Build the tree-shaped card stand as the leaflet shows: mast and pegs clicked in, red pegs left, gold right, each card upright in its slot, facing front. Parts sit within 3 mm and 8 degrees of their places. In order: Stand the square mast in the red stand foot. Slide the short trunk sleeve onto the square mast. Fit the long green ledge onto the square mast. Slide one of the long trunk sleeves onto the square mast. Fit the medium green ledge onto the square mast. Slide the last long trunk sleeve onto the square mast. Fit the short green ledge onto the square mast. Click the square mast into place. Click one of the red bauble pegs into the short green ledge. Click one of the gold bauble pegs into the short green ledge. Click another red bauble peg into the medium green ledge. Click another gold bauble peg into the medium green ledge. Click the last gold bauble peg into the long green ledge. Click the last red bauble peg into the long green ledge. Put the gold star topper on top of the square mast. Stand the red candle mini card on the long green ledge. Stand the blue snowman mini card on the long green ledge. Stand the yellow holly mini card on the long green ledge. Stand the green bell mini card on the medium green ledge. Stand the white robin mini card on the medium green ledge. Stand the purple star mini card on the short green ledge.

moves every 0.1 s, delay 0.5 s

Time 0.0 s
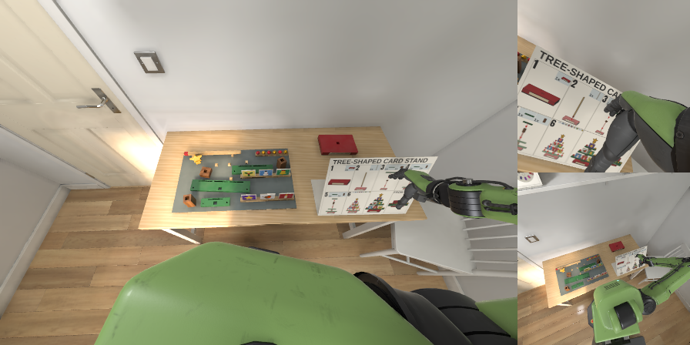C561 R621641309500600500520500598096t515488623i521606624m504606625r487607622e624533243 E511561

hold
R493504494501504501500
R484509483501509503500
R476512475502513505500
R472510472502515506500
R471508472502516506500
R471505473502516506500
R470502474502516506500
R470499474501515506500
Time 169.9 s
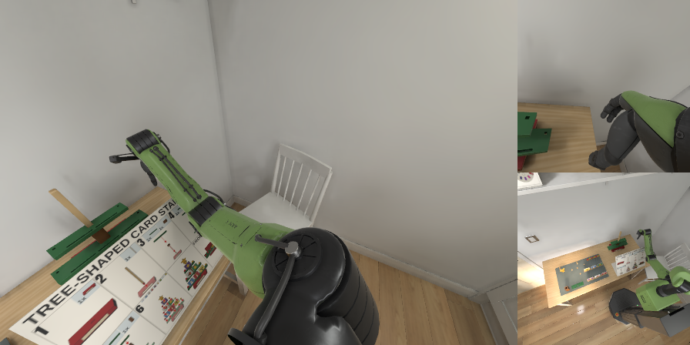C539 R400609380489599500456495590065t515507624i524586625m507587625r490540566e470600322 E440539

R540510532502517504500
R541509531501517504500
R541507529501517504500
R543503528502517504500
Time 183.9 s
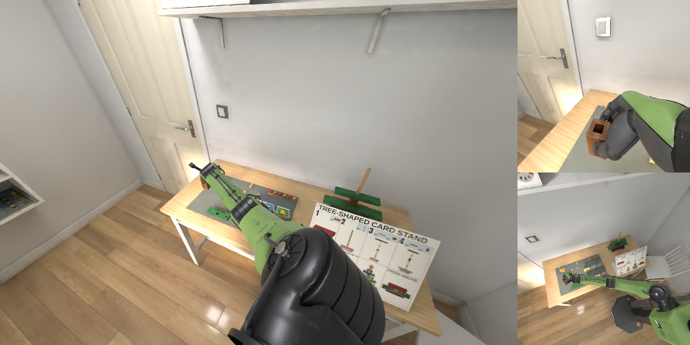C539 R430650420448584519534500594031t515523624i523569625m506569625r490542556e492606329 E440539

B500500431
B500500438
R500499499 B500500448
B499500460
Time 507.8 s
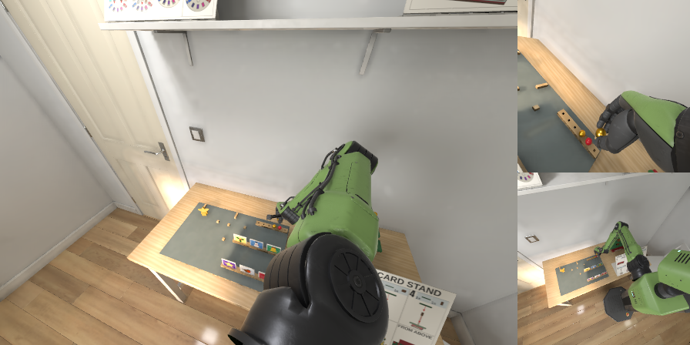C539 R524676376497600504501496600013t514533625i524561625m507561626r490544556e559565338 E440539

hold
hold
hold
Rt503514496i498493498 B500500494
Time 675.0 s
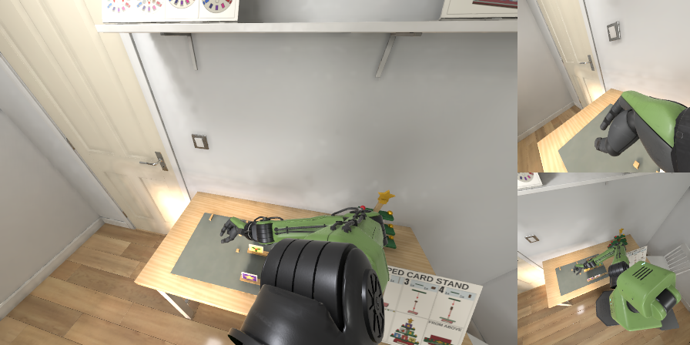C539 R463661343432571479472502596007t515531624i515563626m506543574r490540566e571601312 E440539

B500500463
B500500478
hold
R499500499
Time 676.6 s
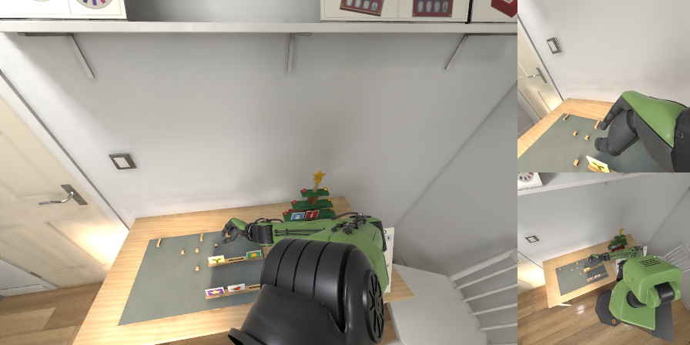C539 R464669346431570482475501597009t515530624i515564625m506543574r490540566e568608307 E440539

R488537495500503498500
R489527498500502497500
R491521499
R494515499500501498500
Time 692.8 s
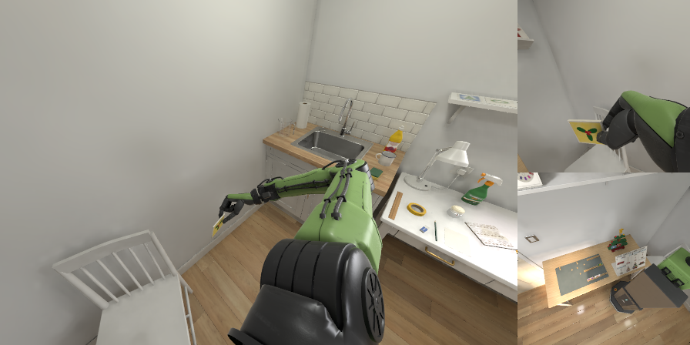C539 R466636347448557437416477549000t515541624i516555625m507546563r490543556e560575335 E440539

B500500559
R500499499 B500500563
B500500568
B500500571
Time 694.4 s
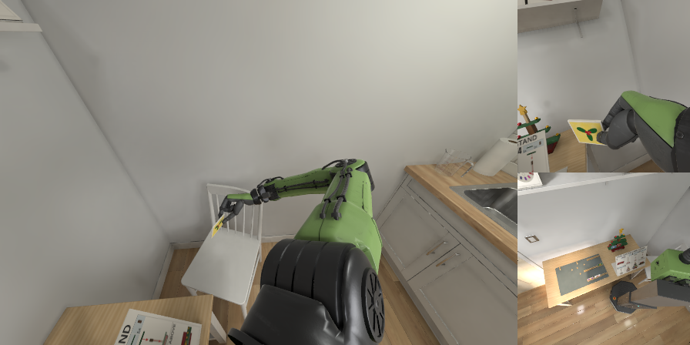C539 R465636346448557437416477548000t515541624i516555625m507546563r490543556e557575336 E440539

B500500583
B500500582
B500500579
B500500577
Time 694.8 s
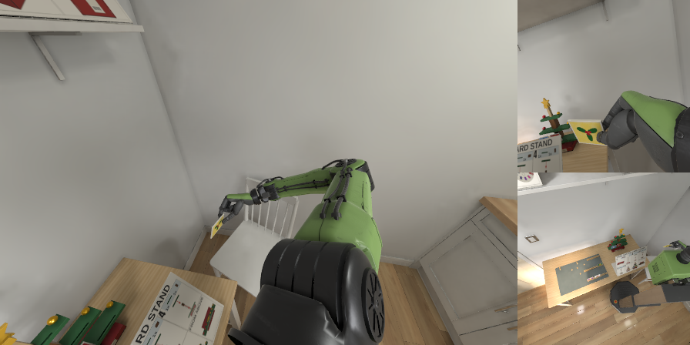C539 R465636346448557437416477548000t515541624i516556625m507546563r490543556e557575336 E440539

B500500573
R501500500 B500500570
B500500566
B500500562
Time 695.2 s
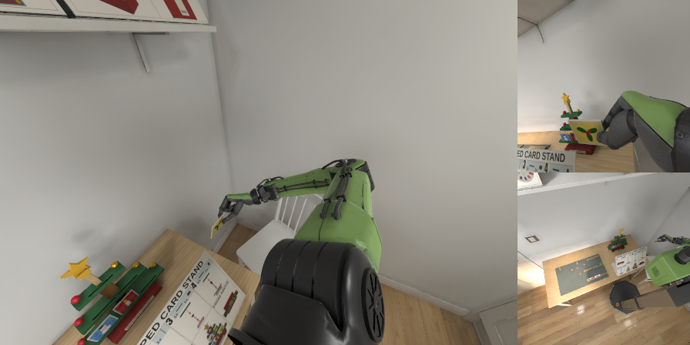C539 R465636346448557437416477548000t515541624i516556625m507546563r490543556e557575336 E440539

B500500558
B500500554
B500500549
B500500544
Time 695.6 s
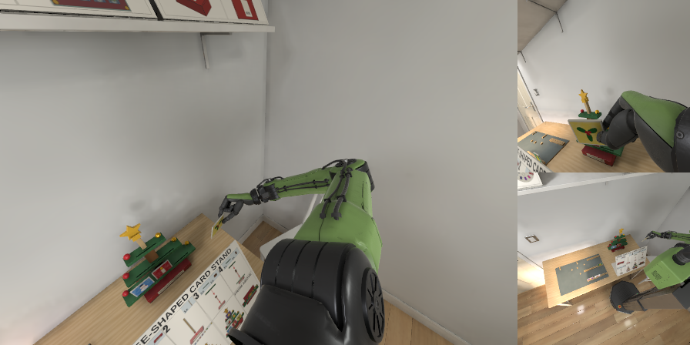C539 R465636346448557437416477548000t515541624i516556625m507546563r490543556e558575335 E440539

B500500539
B500500533
R501500500 B500500528
B500500522
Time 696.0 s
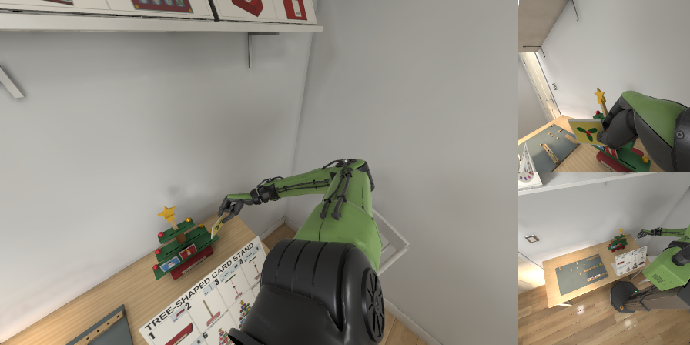C539 R465636346448557437416477548000t515541624i516556625m507546563r490543556e559575335 E440539

B500500516
R501500500 B500500511
hold
hold
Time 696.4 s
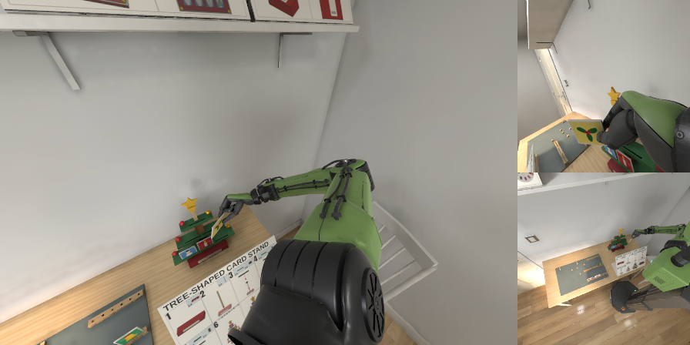C539 R465636346448557437416477548000t515541624i516556625m507546563r490543556e560575335 E440539

hold
R500501500 B500500500
R500505500e500506500
R500512499e500513500
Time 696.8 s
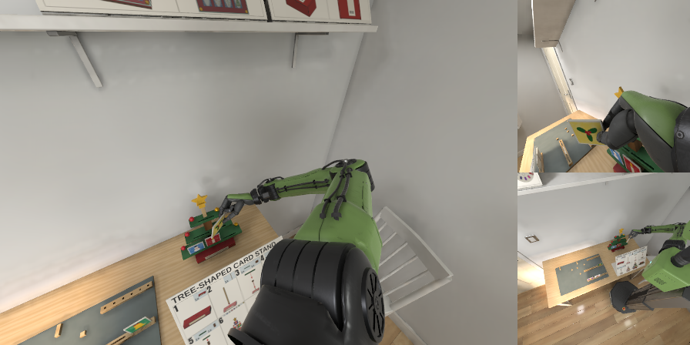C539 R466636347448557437416477548000t515541624i516556625m507546563r490543556e561575334 E440539

R499520500e500519500
R499525500e501523499
R499527500e501524499
R499525500e501523499
R499524501e500522500
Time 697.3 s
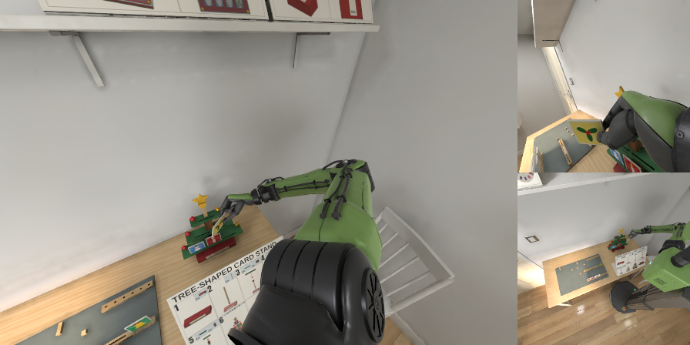C539 R466637347448557437416477549000t515541624i516556625m507546563r490543556e561577334 E440539

R499523501e500522500
R499524501e500522500
R499523501e500522500
R499523500e500522500
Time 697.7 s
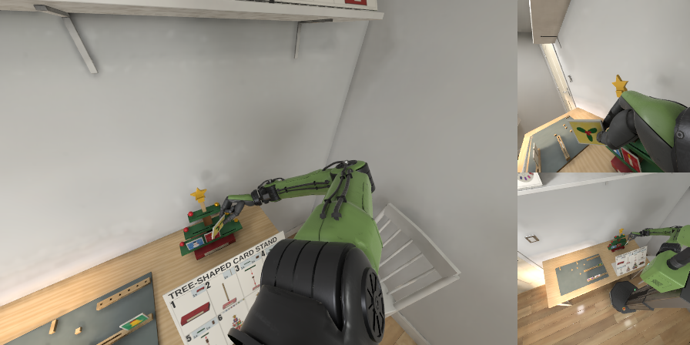C539 R466638346447558438416477549000t515541624i516556625m507546563r490543556e561577334 E440539

R498520500e499520501
R498514500e498516502
R499506500e499508501
hold
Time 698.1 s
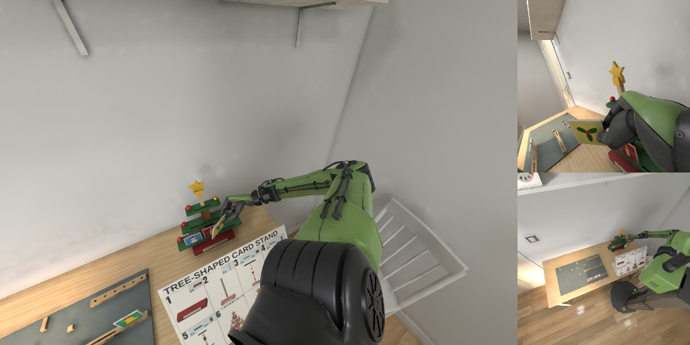C539 R466638347447558438416477549000t515541624i516556625m507546563r490543556e561577334 E440539

hold
hold
hold
R505510510498506496500
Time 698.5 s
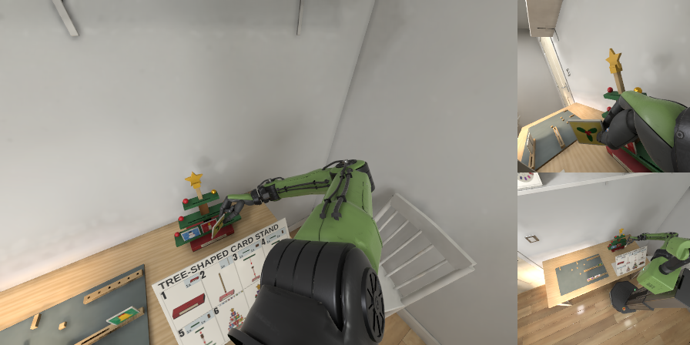C539 R466636347448557437416477549000t515541624i516556625m507546563r490543556e561575334 E440539

R511520519496512492500
R517527522496514490500
R519529520496514489500
R517528515496515489500
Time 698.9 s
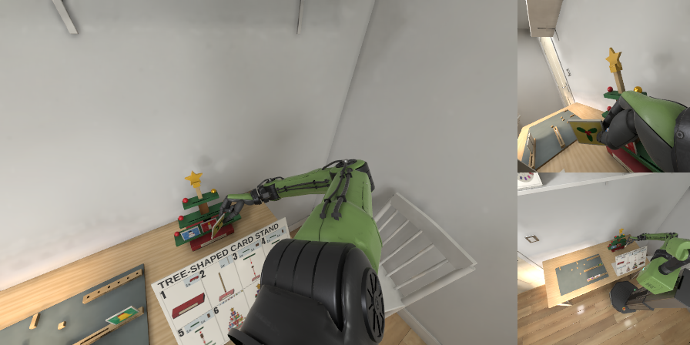C539 R466636347448557437416477549000t515541624i516556625m507546563r490543556e561575334 E440539

R513524510495514489500
R508517506494514490500
R503512506493514491500
R499508507493515493500t501507498i501492497
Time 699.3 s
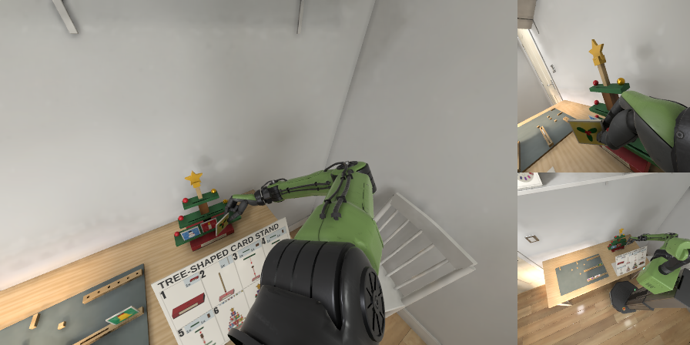C539 R471645354444560443423489563000t515541624i516556625m507546563r490543556e562577333 E440539

R497506508495515495500
R495505512501514499500
R494506515508511503500
R494507514511507505500
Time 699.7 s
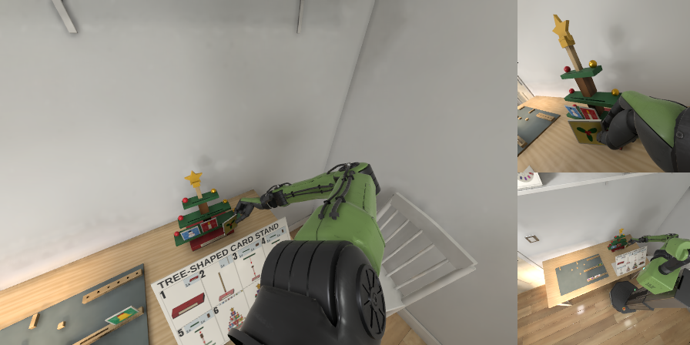C539 R476655359442564449438506578000t515541624i516556625m507546563r490543556e563576332 E440539

R494507512512503506500
R494507509511501505500
R495506507508501504500
R497503504
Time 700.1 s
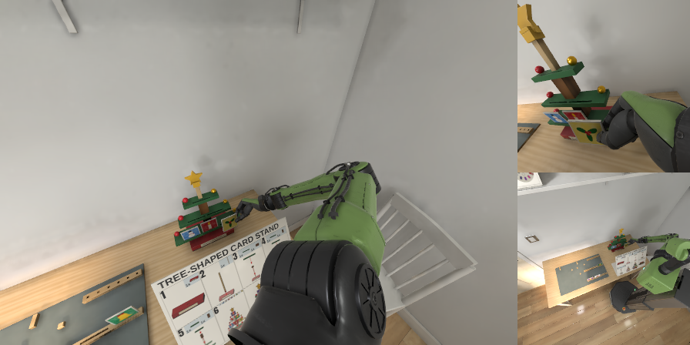C539 R474657364436565460456511589000t515540624i516555625m507546563r490543556e565580330 E440539

hold
R500500500501500500500
hold
hold
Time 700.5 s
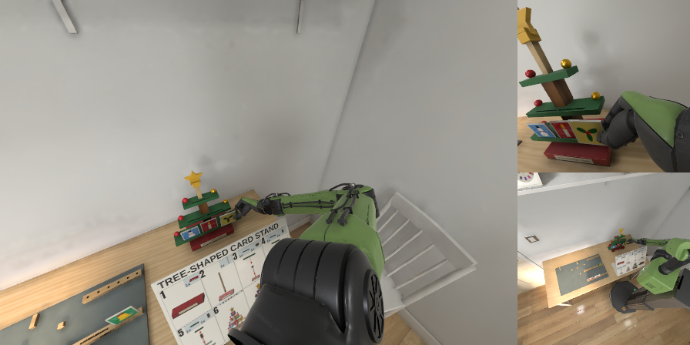C539 R472660369429565474460493591000t515540624i516555625m507546563r490543556e565593323 E440539

R503496493497497499500
R507494487494493498500
R512495487493491497500
R515497491494491496500
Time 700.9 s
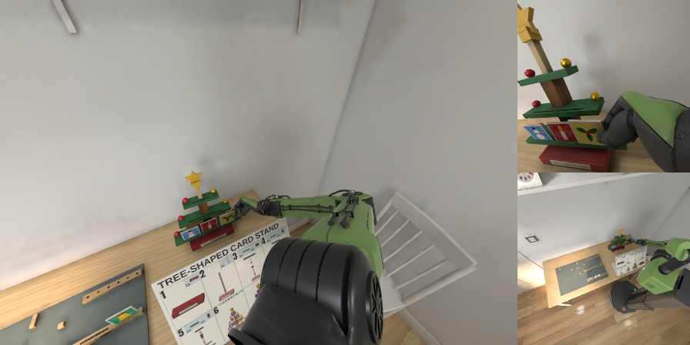C539 R471661370428565476460490591000t515540624i516555625m507546563r490543556e565594323 E440539

R510498495496494497500
R504499498
hold
hold
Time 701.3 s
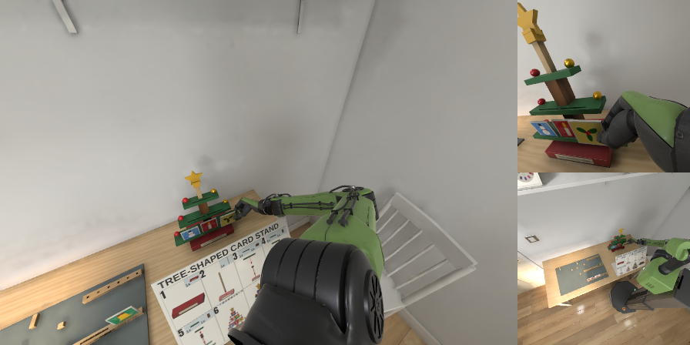C539 R473659366431565467454496589000t515540624i516555625m507546563r490543556e566587326 E440539

R500500500
R500505500e500504500
R499512500e500511500
R499516500e500516500
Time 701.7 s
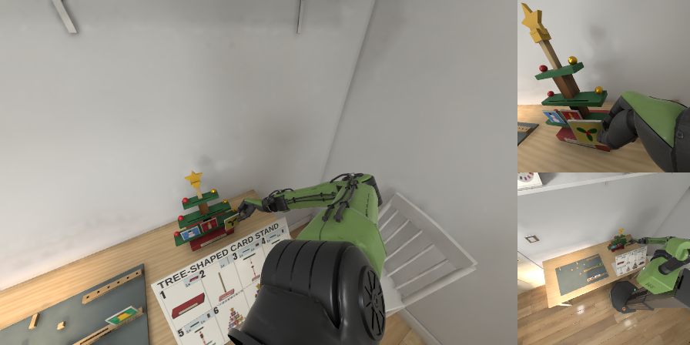C539 R477659364436565460448502585000t515540624i516555625m507546563r490543556e565583328 E440539

R499513500e500513501
R500506500
R500501500
hold
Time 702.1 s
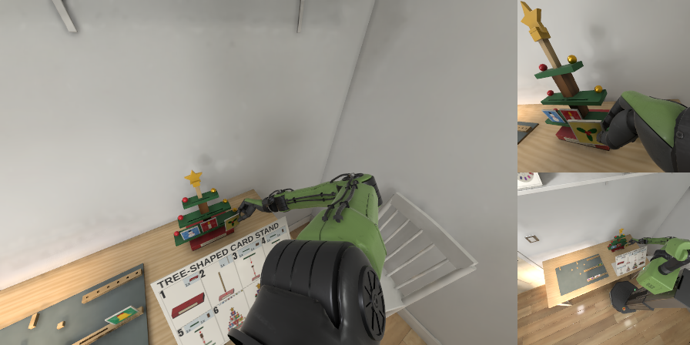C539 R477659364436566460448502585000t515540624i516555625m507546563r490543556e565583328 E440539

hold
hold
R498494502494502498500
R497488503487504496500
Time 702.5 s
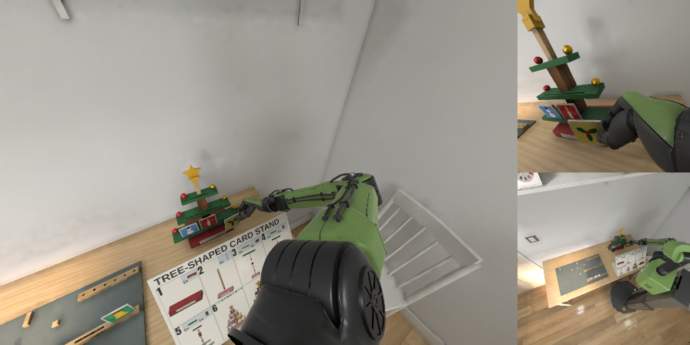C539 R477659364436566460448502585000t515540624i516555625m507546563r490543556e565582328 E440539

R495486502484504495500
R494487501485504495500
R492491504495504497500
R491496507506504499500
R492500508512504502500
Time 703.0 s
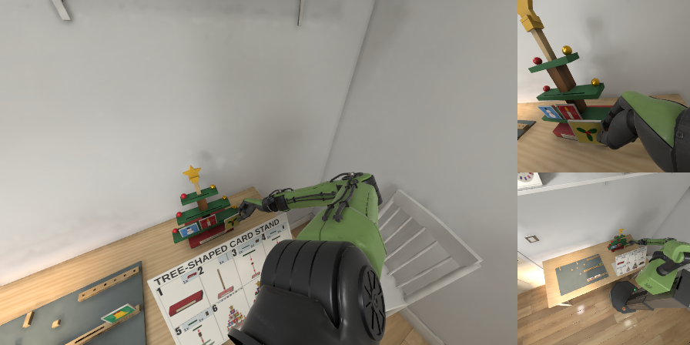C539 R477657365436564457450508586000t515540624i516555625m507546563r490543556e564578332 E440539

R493503509515503503500
R494504507514501504500
R495505506510501504500
R497503504505501503500
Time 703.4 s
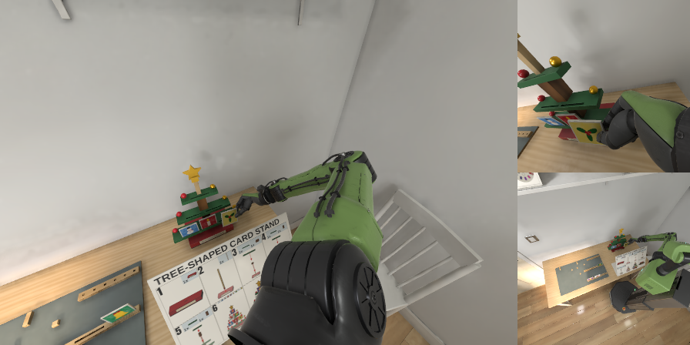C539 R474652366437562453456522587000t515540624i516555625m507546563r490543556e560571336 E440539

R499501501
hold
hold
R499502502503500501500
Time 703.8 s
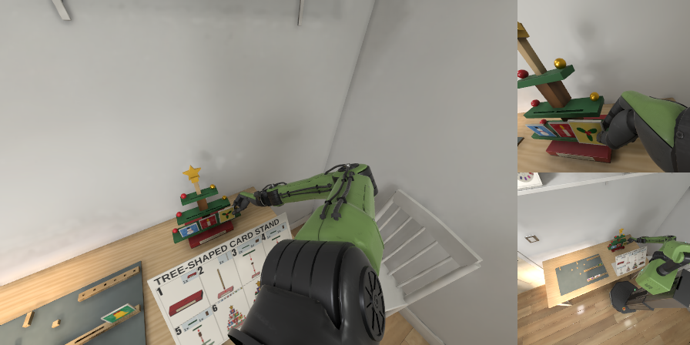C539 R471654370433566467458503591000t515540624i516555625m507546563r490543556e563582330 E440539

R498503504505500503500
R498503503504500503500
hold
R499500501501500500500
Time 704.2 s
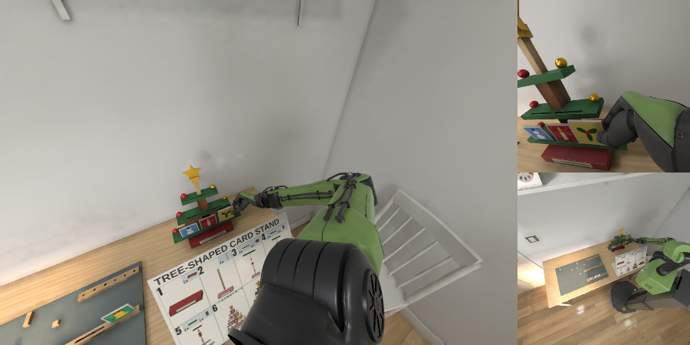C539 R470654371431566470459500591000t515540624i516555625m507546563r490543556e564583330 E440539

hold
R500500500
hold
hold
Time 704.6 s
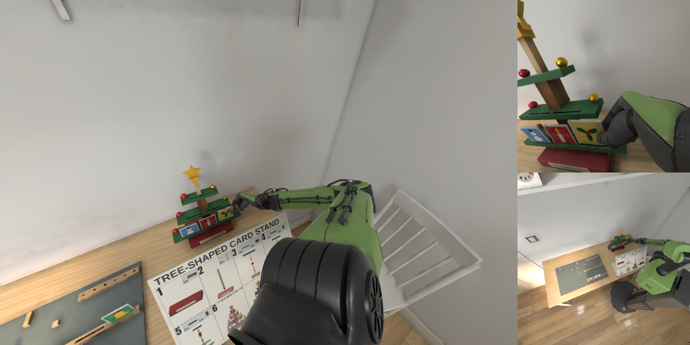C539 R470655372429565473459493591000t515540624i516555625m507546563r490543556e564588327 E440539

hold
R500500499
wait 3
R500501500
R500502499
R500502499501500500500
hold
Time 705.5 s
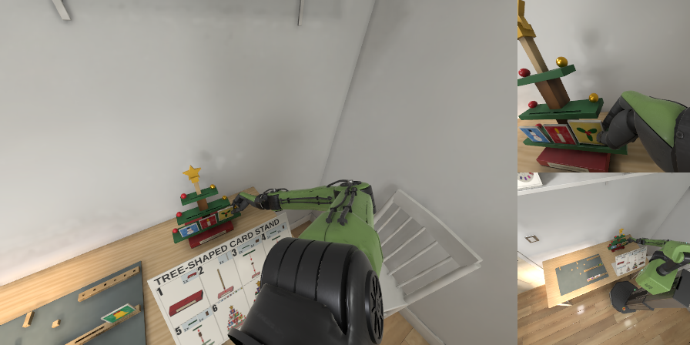C539 R470655372429566473459493591000t515540624i516555625m507546563r490543556e564588327 E440539

R500501500
R500501500501500500500
R499502499502500498500
R498502498503501496500
hold
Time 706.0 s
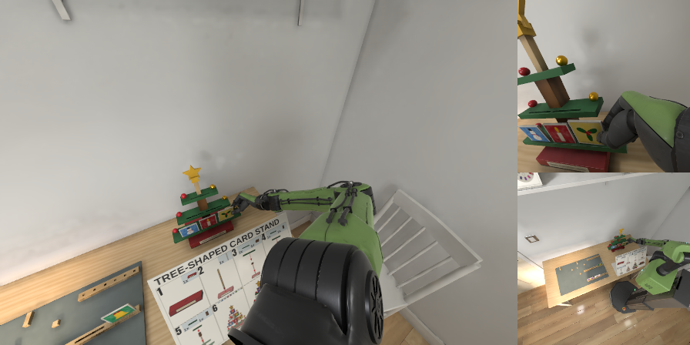C539 R470656372429566474459492591000t515540624i516555625m507546563r490543556e564589326 E440539

R499500499501500499500
R500500500
hold
hold
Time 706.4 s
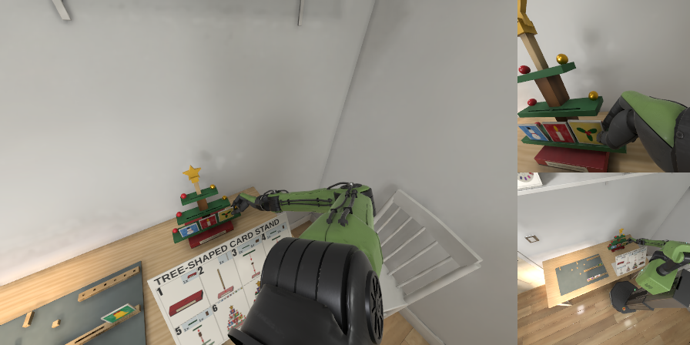C539 R470657372430568476460491591000t515540624i516555625m507546563r490543556e564589326 E440539

R500502500501500500500
R500503499
R500503499501500501500
R500503499
hold
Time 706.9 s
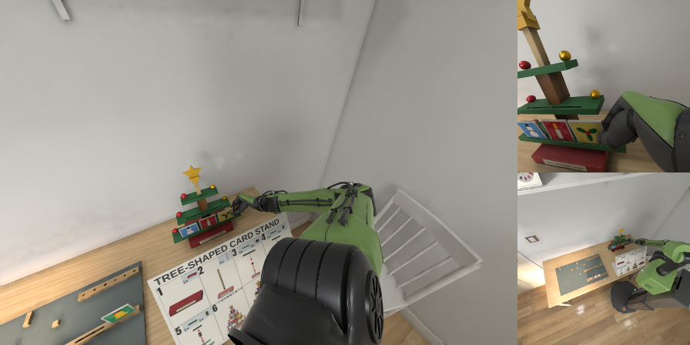C539 R469657372431569477460490591000t515540624i516555625m507546563r490543556e564589326 E440539

hold
hold
R499500501501500500500
R499500502
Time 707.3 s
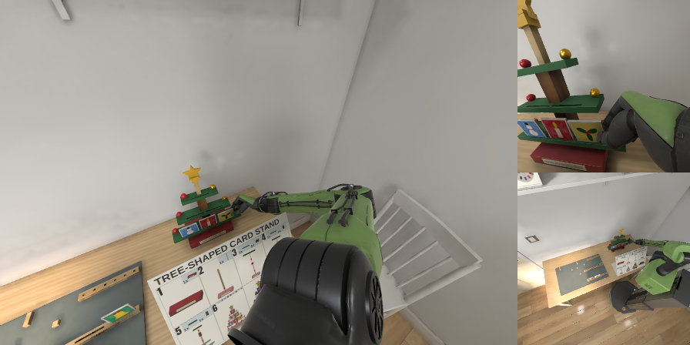C539 R469658371431569478460489591000t515540624i516555625m507546563r490543556e564592325 E440539

hold
hold
hold
R499501501501500501500
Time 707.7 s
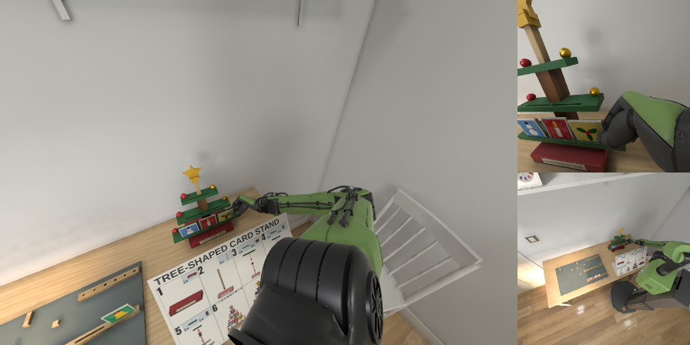C539 R469658372431569479460488591000t515541624i516555625m507546563r490543556e564592325 E440539

hold
hold
hold
hold
Rt501504499i501497499
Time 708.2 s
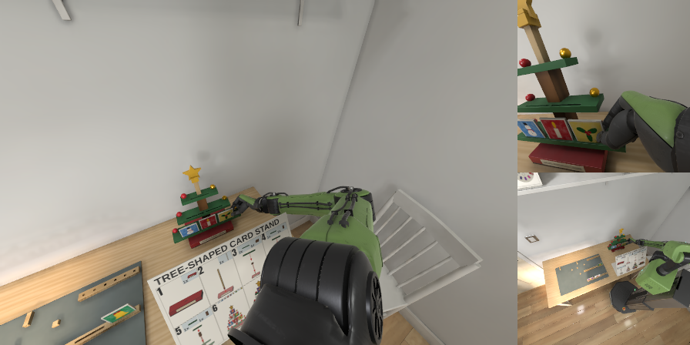C539 R469658372431569479460487591000t515540624i516555625m507546563r490543556e564593324 E440539

Rt499500500i500499500
Rt500498500i500501500
Rt500497500i500502500
R500500500t500496500i499504500
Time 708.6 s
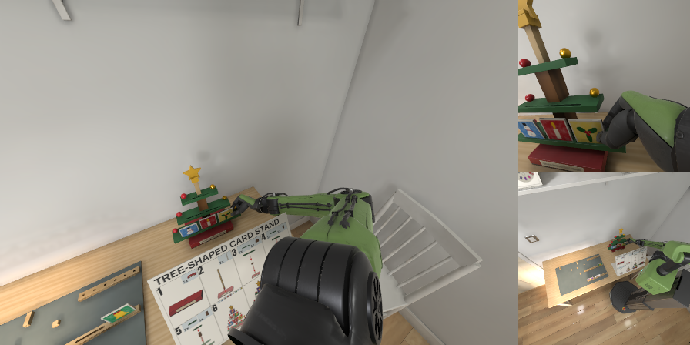C539 R469659372430569480460486591000t515541624i516555625m507546563r490543556e564593324 E440539

Rt500493500i499506500m500500502r500499502
Ri499504500m500498506r500499505
Rm500499504r500499505
Ri500501500m500499507r500499506
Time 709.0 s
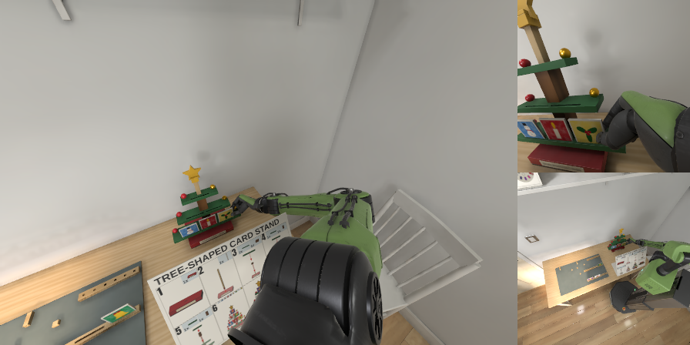C539 R469659372430569480460486591000t515538624i516557625m507546563r490543556e564593324 E440539

Rr500499505
Rm499500505r500499504
hold
Rm500500502
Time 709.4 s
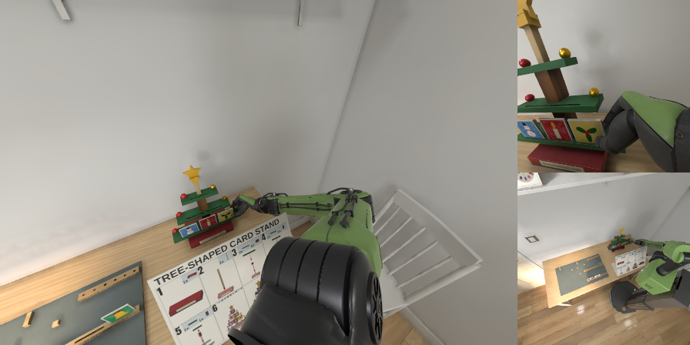C539 R469659372430569480460486591006t515532624i515562625m507544568r490542560e564593324 E440539

Rr500500501
Rm500500501
R499500501
R498500502501501500500
R498500503
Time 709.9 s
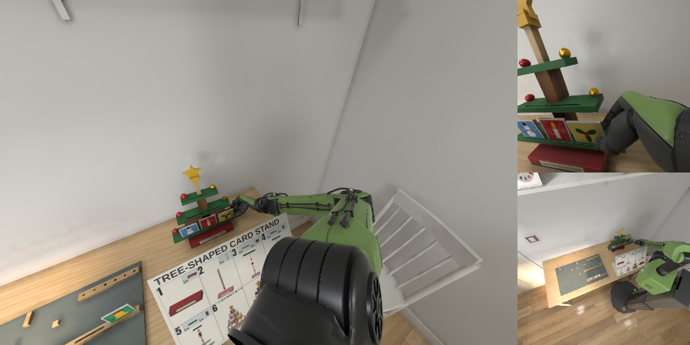C539 R469659372430569480460486591006t515532624i516562625m507544574r490540566e564593324 E440539

R498500503501501501500
hold
R499499501
R500499501501501500500
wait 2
